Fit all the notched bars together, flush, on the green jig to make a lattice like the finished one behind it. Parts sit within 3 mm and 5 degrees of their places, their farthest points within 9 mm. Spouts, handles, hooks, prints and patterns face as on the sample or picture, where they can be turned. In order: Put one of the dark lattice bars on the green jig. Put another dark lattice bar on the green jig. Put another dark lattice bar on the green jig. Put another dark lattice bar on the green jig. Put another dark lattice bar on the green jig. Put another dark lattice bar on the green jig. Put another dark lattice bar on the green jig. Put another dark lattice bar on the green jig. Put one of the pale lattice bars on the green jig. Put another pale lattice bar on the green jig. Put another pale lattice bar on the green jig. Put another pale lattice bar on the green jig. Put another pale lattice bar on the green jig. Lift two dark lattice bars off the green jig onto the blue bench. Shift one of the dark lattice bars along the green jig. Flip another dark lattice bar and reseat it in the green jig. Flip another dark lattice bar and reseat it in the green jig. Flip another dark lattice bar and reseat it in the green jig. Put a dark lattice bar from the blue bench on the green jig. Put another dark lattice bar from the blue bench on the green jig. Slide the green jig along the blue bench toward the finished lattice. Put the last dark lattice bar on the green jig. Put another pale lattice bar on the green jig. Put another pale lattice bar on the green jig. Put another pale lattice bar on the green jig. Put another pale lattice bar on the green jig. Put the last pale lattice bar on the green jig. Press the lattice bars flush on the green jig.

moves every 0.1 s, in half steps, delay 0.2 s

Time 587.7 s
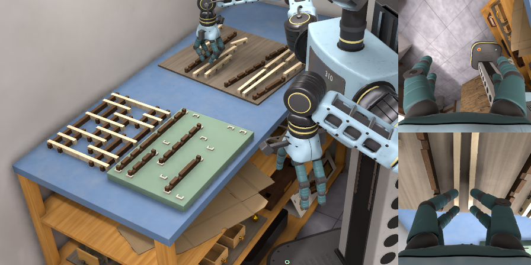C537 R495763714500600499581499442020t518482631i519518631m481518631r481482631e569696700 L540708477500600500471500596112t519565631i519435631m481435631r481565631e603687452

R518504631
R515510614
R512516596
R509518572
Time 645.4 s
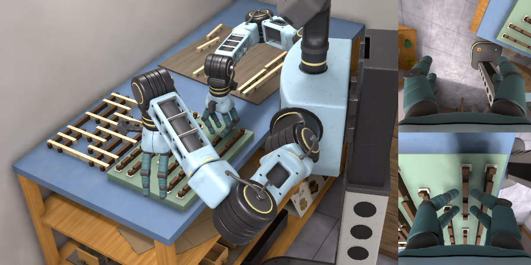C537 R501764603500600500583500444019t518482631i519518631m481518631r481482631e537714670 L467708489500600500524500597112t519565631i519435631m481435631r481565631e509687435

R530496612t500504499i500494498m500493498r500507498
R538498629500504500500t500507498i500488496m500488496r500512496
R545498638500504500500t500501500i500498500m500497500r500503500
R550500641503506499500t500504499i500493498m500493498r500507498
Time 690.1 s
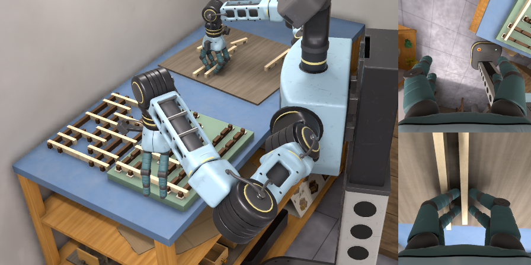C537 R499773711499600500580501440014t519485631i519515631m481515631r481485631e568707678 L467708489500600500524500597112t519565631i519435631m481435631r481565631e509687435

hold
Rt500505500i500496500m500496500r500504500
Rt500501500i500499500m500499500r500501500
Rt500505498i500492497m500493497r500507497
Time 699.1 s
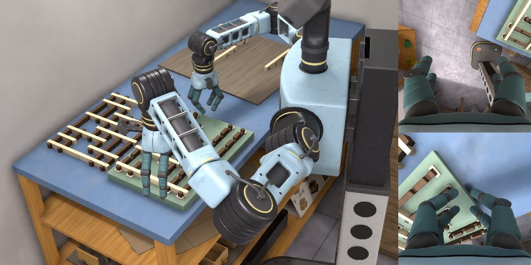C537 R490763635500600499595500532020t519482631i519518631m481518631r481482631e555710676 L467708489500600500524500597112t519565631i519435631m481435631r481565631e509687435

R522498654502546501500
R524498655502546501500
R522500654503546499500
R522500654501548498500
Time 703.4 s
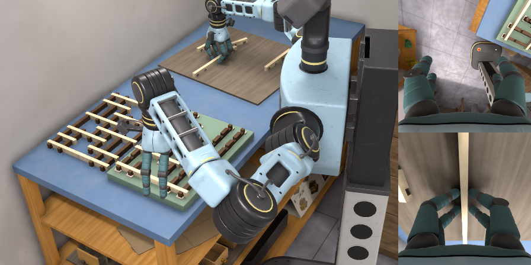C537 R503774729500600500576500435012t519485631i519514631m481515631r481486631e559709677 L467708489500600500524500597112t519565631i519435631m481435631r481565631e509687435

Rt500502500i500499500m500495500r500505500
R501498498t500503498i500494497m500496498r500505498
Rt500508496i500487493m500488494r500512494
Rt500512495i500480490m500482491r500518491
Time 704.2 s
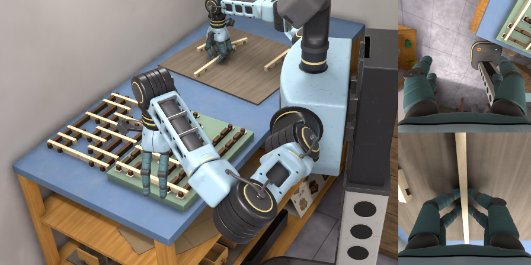C537 R503774729500600500576500435006t519488630i519510631m481512631r481489631e559709677 L467708489500600500524500597112t519565631i519435631m481435631r481565631e509687435

R500460496500498500500
R500444493500496500500
R499436480500488500500
R498440466500478500500
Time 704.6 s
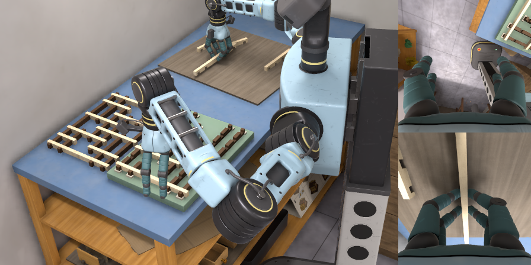C537 R503770729500600500576500435006t519488630i519510631m481512631r481489631e560708677 L467708489500600500524500597112t519565631i519435631m481435631r481565631e509687435

R494454442500468500500
R491468421500458500500
R488482400500452500500
R486492384497450501500
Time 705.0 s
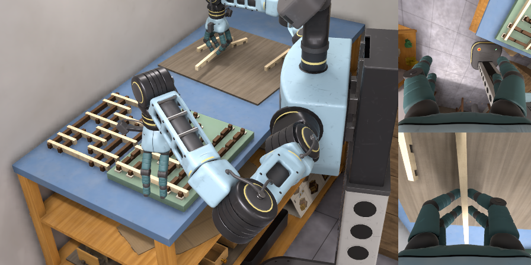C537 R502762723500600501583500445006t519488630i519510631m481512631r481489631e564706678 L467708489500600500524500597112t519565631i519435631m481435631r481565631e509687435

R485496374497448501500
R483498370497448501500
R484500369498446499500
R484500369498446499500
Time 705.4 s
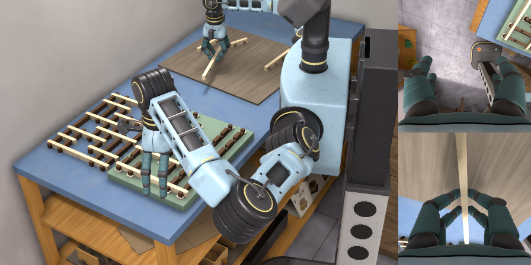C537 R500760706500600501595501469006t519488630i519510631m481512631r481489631e571704678 L467708489500600500524500597112t519565631i519435631m481435631r481565631e509687435

R485500367498446499500
R484500366497448501500
R484500366497448501500
R483500368497448501500
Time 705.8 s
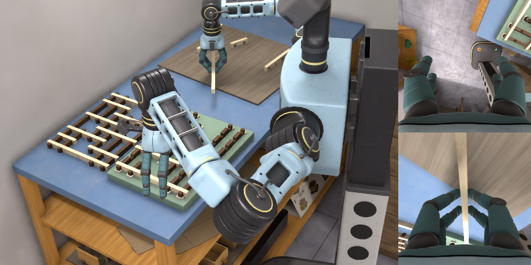C537 R497760686500600501600500497006t519488630i519510631m481512631r481489631e573703678 L467708489500600500524500597112t519565631i519435631m481435631r481565631e509687435

R484500369498446499500
R484498369498446499500
R484498369498446499500e448514500
R484498369498446499500e440514497
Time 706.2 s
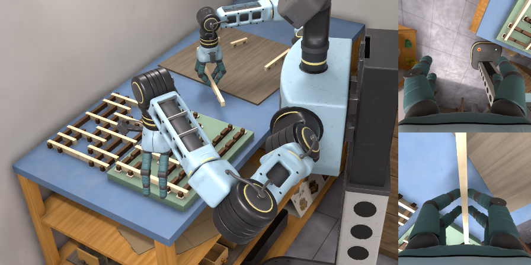C537 R494760666500600501597500525006t519488630i519510631m481512631r481490631e570704678 L467708489500600500524500597112t519565631i519435631m481435631r481565631e509687435

R483500370497448501500
R484500376497448501500
R486500384497448501500
R489500395500448500500
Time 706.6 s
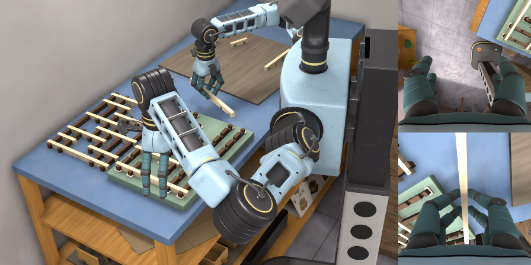C537 R491760646500600501586500552006t519488630i519510631m481512631r481489631e562707678 L467708489500600500524500597112t519565631i519435631m481435631r481565631e509687435

R491504411500450500500
R493510429500456500500t500511495r500519490
R494514446499466502500
R496516462497474501500
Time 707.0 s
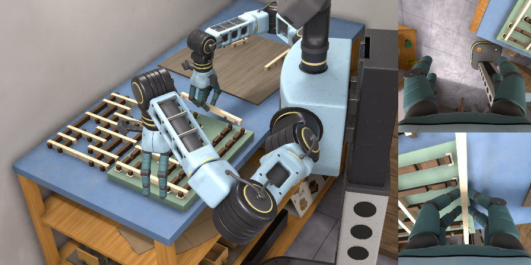C537 R489761630500600501568499573006t519488630i519510631m481512631r481490631e551710676 L467708489500600500524500597112t519565631i519435631m481435631r481565631e509687435

R499512476499484502500
R501508487500490500500
R502504494500496500500
hold
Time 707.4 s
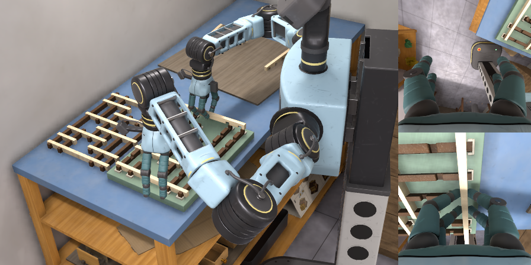C537 R488763624500600500557500582006t519488630i519510631m481512631r481490631e546712674 L467708489500600500524500597112t519565631i519435631m481435631r481565631e509687435

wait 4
R503500502
hold
hold
hold
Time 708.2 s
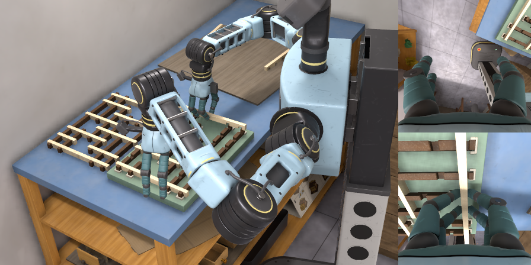C537 R488763623500600500556500583006t519488630i519510631m481512631r481490631e545712673 L467708489500600500524500597112t519565631i519435631m481435631r481565631e509687435

hold
R503502502500504500500t500517492i500472483m500473484r500528483
R504506500500506500500t500522489i500465477m500467478r500534477
R504510500500506500500t500522488i500465476m500466477r500534476
R503512499
R502512501
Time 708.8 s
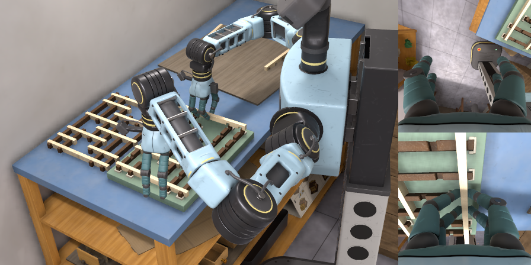C537 R488764624500600500557500582005t519488630i519510631m481511630r481490631e546712674 L467708489500600500524500597112t519565631i519435631m481435631r481565631e509687435

R502512501
R502512501
R502514501
R502516501
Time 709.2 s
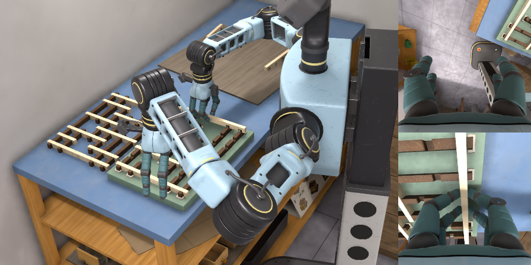C537 R489766624500600500559500581005t519489630i519510631m481511630r481490631e546713674 L467708489500600500524500597112t519565631i519435631m481435631r481565631e509687435

R503518499
R503518499
R503520499t500517492i500472484m500473485r500527484
R502516501t500506498i500490496m500490496r500510496
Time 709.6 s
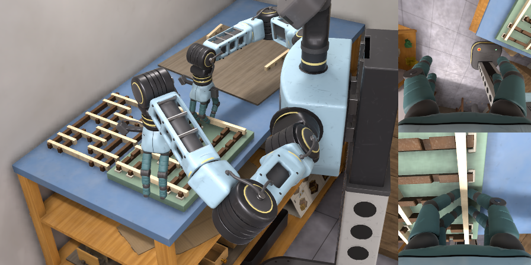C537 R488768624500600500559500581005t519489630i519510631m481511630r481490630e546714674 L467708489500600500524500597112t519565631i519435631m481435631r481565631e509687435

R502510501t500499500i500501500m500501500r500499500
Rt500497500i500503500m500503500r500497500
Rt500496500i500504500m500504500r500496500
hold
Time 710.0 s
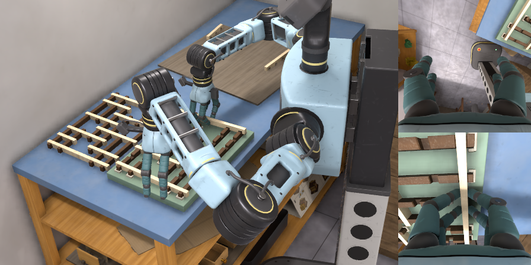C537 R489769623500600500559500581007t519488630i519511631m481512630r481489630e546714673 L467708489500600500524500597112t519565631i519435631m481435631r481565631e509687435

Ri500503500r500498500
Rt500500499
Ri500504500
R502498501t500503501i500498501m500497501r500503501
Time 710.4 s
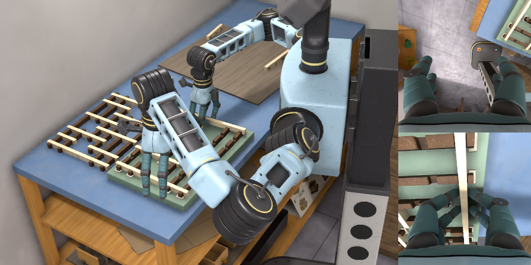C537 R489770623500600500559500581013t519484630i519513630m481516630r481486630e546715673 L467708489500600500524500597112t519565631i519435631m481435631r481565631e509687435

R502488501t500502501
R503476499
R504464498t500504500i500495500m500496500r500505500
R509458494t500499500i500494500m500499500r500500499
R525464480t500502499i500495498m500495498r500505498
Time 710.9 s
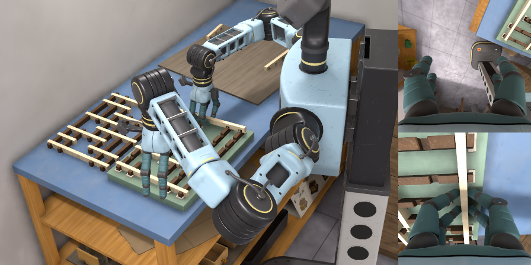C537 R489768624500600500559500581011t519486631i519512631m481514631r481487632e546714673 L467708489500600500524500597112t519565631i519435631m481435631r481565631e509687435

R540476467500498500500t500507497i500488494m500488495r500513494
R555488455500496500500t500512494i500482490m500482491r500521490
R560494451498494499500t500512495m500482492r500521490
R551498457i500481490r500521490
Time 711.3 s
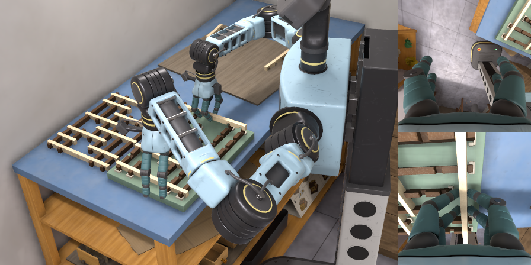C537 R492763621500600501559500581007t519487630i519511631m481511631r481488631e546713674 L467708489500600500524500597112t519565631i519435631m481435631r481565631e509687435

R538498467m500484492
R523500479
Rt500508497
hold
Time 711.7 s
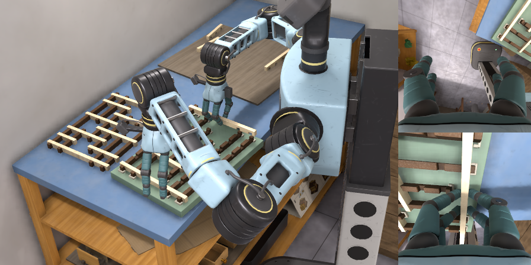C537 R499763615500600500558500582006t519489629i519512631m481510630r481488631e547713674 L467708489500600500524500597112t519565631i519435631m481435631r481565631e509687435

hold
hold
hold
B499500500
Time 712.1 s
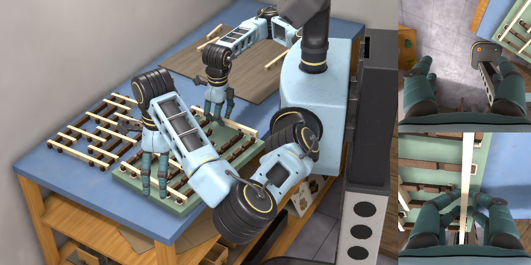C537 R500763614500600500558500582007t519489630i519512631m481510630r481487631e546713674 L467708489500600500524500597112t519565631i519435631m481435631r481565631e509687435

B492502501
B482506501
B478507501
R512494493 B484505501
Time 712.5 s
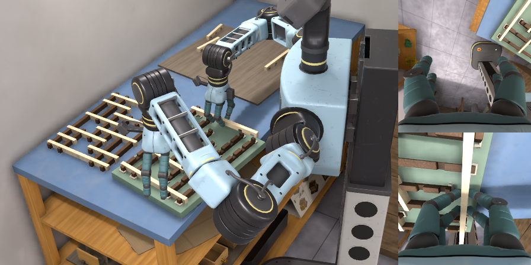C537 R501763613500600500557500582007t519489630i519512631m481510630r481487632e547713673 L468709488501600500524500597112t519565631i519435631m481435631r481565631e510687434

Rt499507497i500479490m500486494r500523489
hold
hold
hold
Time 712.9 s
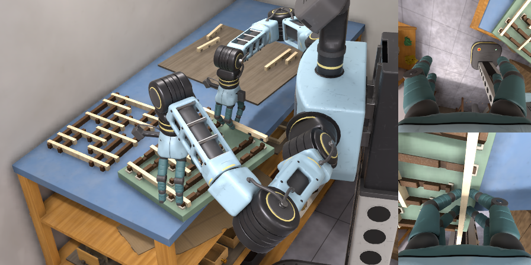C537 R507762609500600500558500582007t519490629i519513631m481509630r481486632e553713669 L475708484500600500524500597112t519565631i519435631m481435631r481565631e516687430

hold
hold
hold
hold
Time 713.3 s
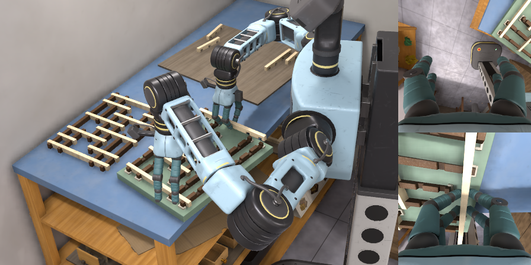C537 R506763609500600500557500582007t519490630i519513631m481509630r481487632e552713670 L474708485500600500524500597112t519565631i519435631m481435631r481565631e516687431

hold
hold
R501500498500500500500
R501502498
R499506497500498500500
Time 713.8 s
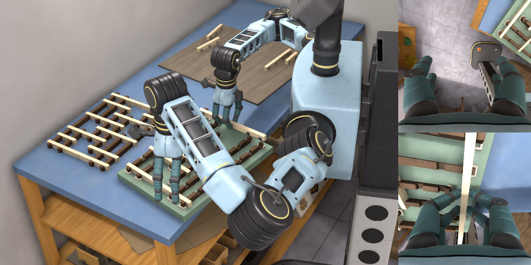C537 R506763609500600500557500582007t519490630i519512631m481509630r481487632e552713670 L474708485500600500524500597112t519565631i519435631m481435631r481565631e516687431

R499506497
Rm500487494r500523488
R501502498
hold
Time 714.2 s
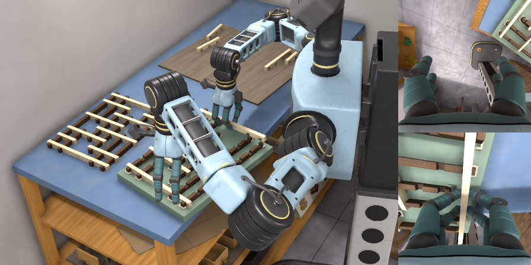C537 R506763609500600500558500582007t519490630i519512631m481509630r481487632e552714669 L474708485500600500524500597112t519565631i519435631m481435631r481565631e516687431

R501500498
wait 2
R499502497499496502500t500513494i500469481m500478487r500533479
R499504497t500517491i500463475m500471481r500539472
R499510497t500518491i500462474
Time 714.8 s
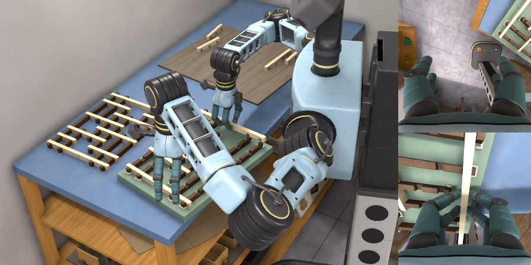C537 R506764609500600500557500582007t519490630i519512631m481509630r481487632e552714669 L474708485500600500524500597112t519565631i519435631m481435631r481565631e516687431

R499514497500496500500m500471481r500539471
R499516497i500463475r500538473
R499516497
R501512498t500516491
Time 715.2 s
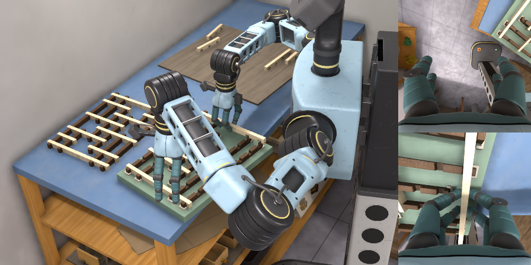C537 R505766609500600500557500582005t519491629i519512631m481509630r481488631e552714669 L474708485500600500524500597112t519565631i519435631m481435631r481565631e516687431

hold
R502494497
R502482497
R502474497
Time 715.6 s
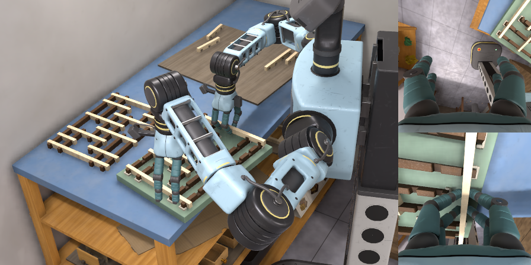C537 R505767609500600500557500582005t519491629i519512631m481509630r481488631e552715669 L474708485500600500524500597112t519565631i519435631m481435631r481565631e516687431

R503472499
R503478499
hold
hold
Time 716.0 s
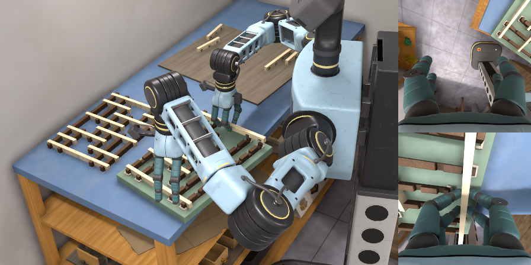C537 R505764609500600500557500582005t519490629i519512631m481509630r481488631e551714669 L474708485500600500524500597112t519565631i519435631m481435631r481565631e516687430

hold
hold
R505498508499502502500t499513494i500471483m500477487r500531481
R510498518499508502500t500504498i500489495m500492496r500511495
R517498540499520502500t500499500i500501500m500501500r500499500
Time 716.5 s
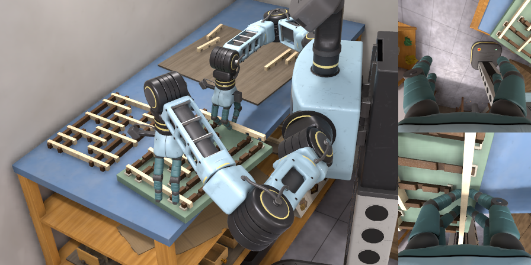C537 R505763609500600500557500582005t519490629i519512631m481509630r481488631e551714669 L474708485500600500524500597112t519565631i519435631m481435631r481565631e516687430

R528498561500532500500t500498500i500504500m500503500r500497500
R538498589500542500500t500498500i500506501m500504500r500497500
R549500610500546500500t500500499i500505500
R554500623500550500500
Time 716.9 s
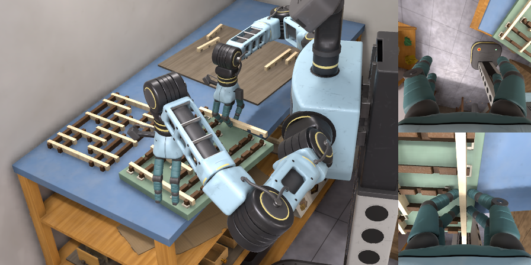C537 R508763614500600500565500576012t519485631i519513631m481512630r481485632e557712671 L474708484500600500524500597112t519565631i519435631m481435631r481565631e516687430

R558500628500552500500t500505498i500501500r500499500
R560500629500552500500t501506497
R560498629501552498500t501508497
R560498629503552499500t501509497
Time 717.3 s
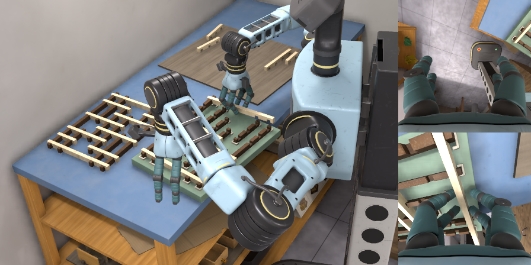C537 R515763632500600499582501557021t518480631i519517631m481516631r481483632e577705674 L474708485500600500524500597112t519565631i519435631m481435631r481565631e516687430

R561498627503554499500t501511496m500495498e603454466
R563500628502554501500t501511496m500493498
R564500626502554501500t501513496
R567500629502556501500t501504499i500496499m500493498r500506498
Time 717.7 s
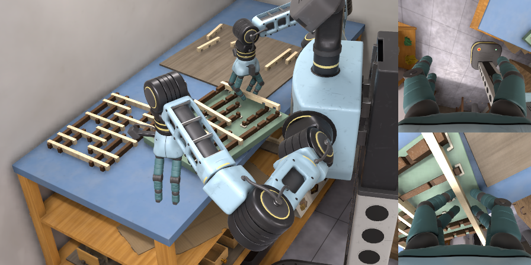C537 R524763651500600499594500533021t518479631i519517631m481520632r481483632e596696670 L474708484500600500524500597112t519565631i519435631m481435631r481565631e516687431

R567500629503556499500t501506498i500491497m500487496r500511496
R568498627503556499500t501510497i500486495m500480493r500516494
R567500626501556498500t501513496i500487495m500478493e534490477
R568498624503558499500t502517495i500489495m500475491r500511495
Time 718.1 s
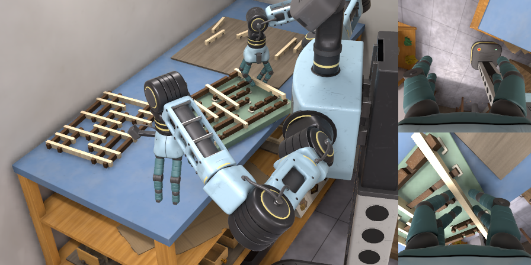C537 R534763670499600499600501507021t517476632i519512630m481523632r481489629e607690664 L474708484500600500524500597112t519565631i519435631m481435631r481565631e516687430

R568500627503560499500t504518494r500506497
R569500625502564501500i500498499m499473491r500503499
R568500624502566501500t506518494i500501500m499472491r499499500
R563500616502568501500i500502501m498471491r499498501
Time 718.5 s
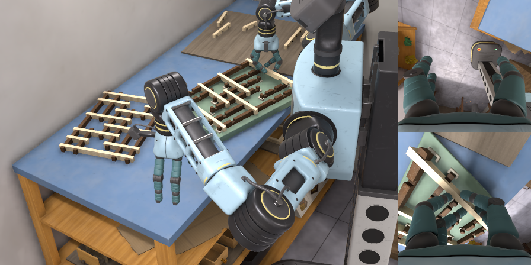C537 R545763688500600499599500484011t513473632i519500625m481529633r481498626e612689661 L474708484500600500524500597112t519565631i519435631m481435631r481565631e516687431

R556500605503568499500t506517495m498471491r499498501e498508503
R548500585503562499500i500499500m498474491r498500500
R543500570506554499500i500497499m498474491r498503499
R534502550503540499500i500495498m498478492r498504498
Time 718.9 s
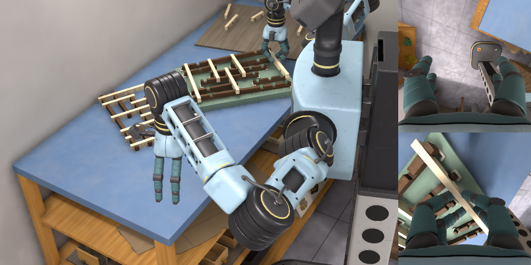C537 R553763705500600498590500456011t516475632i519502625m481525632r481496627e612688661 L474708485500600500524500597112t519565631i519435631m481435631r481565631e516687431

R521500530503526499500t501506498i500497498m498492497r498506497
R510498514t500501500i500502501m497500501r498502499
Rt500501500i500503502m498501501r498501500
Rt500501500i500505502m498500500r498499500
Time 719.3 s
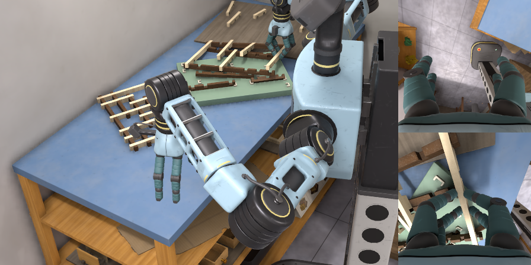C537 R559763713500600499579500438008t519481630i519506627m481515630r481491629e612690662 L474708485500600500524500597112t519565631i519435631m481435631r481565631e516687431

Rt501500500i500505502m499500500r499498501
R503500499500502500500t500499500i500506502m499498500r499497501
Rt500500499m499498500r500497501
R501498498i500504501m499499500r500497501
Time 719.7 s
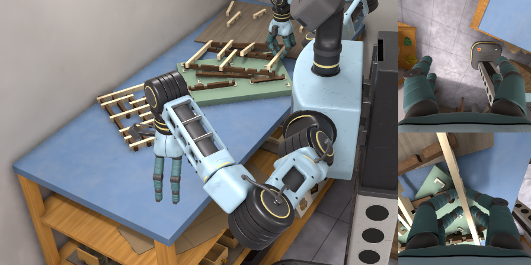C537 R559763714500600500578500437014t519480631i519511629m481518631r481490629e612689662 L474708485500600500524500597112t519565631i519435631m481435631r481565631e516687431

Rt500502499i500501500m499498499r500499500 B501500500
Rt500505499i500496499m499494498r500503499 B508499499
Rt500508499i500491497m499489497r500508497 B517497498
Rt500508498i500490496m499488496r500510496 B522496497
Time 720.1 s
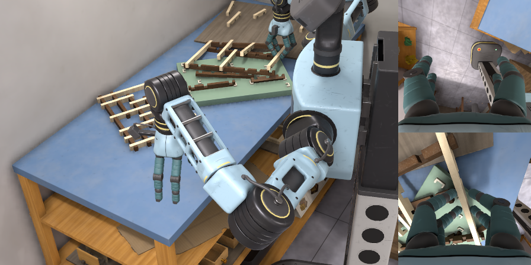C537 R559763714500600500577500436018t519480630i519514630m481518631r481487630e611689662 L474708485500600500524500597112t519565631i519435631m481435631r481565631e515687431

R493502503500500500500t500505499i500495498m499491497r500505498 B515497498
Rt500503499i500502501m499493498r500499500
Rt500502500i500505502m499495499r500497502
Rt500501500i500505502m499496499r500496502
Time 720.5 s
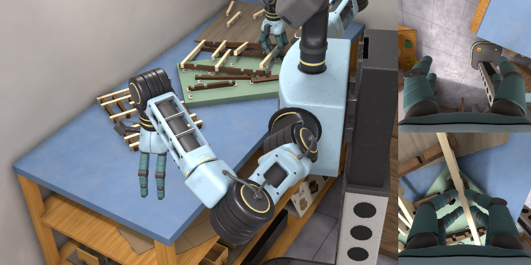C537 R552764717501600499577499436010t518482631i519507628m481518631r481492629e606689664 L465709489501600500525500597112t519565631i519435631m481435631r481565631e508687434

Rm499497499
Rt500501499i500503501m499498499
Rr500498500
Ri500502500
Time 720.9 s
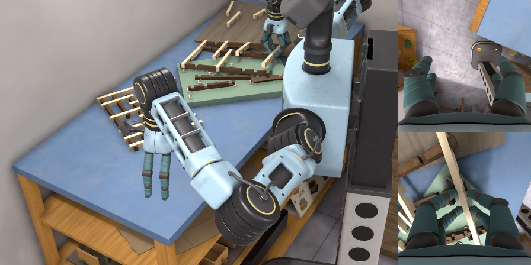C537 R554763716499600500577500436015t518480631i519512630m481518631r481489630e606689664 L468708488500600500525500597112t519565631i519435631m481435631r481565631e509687434

Rt500501500i500502501m500498500r500498500
Rt500502500i500501500r500500499
Rt500504499i500497499m500495499r500503499
hold
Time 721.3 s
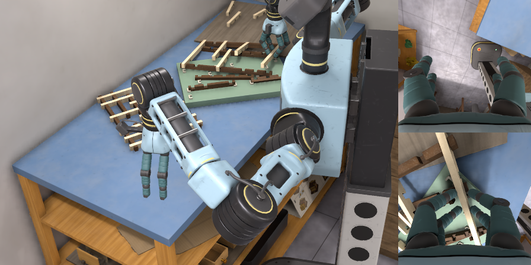C537 R554763717500600500577500436018t518480631i519514630m481518631r481487630e606689664 L467708488500600500525500597112t519565631i519435631m481435631r481565631e509687434

Rt500503499i500498499m500496499r500502500
Ri500501500m500497499r500500501
Rt500501500i500502501m500498499r500498501
R502502497
R505506496i500502501
R507512493500502500500r500498501
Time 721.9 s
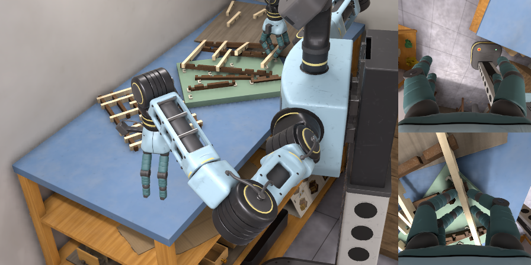C537 R554763717500600500577500436016t518480631i519513630m481518631r481489630e606689664 L467708488500600500525500597112t519565631i519435631m481435631r481565631e508687434

R510514492m500498500
R509516489t500501500i500501500m500499500
R508514491500502500500r500499500
R506510494
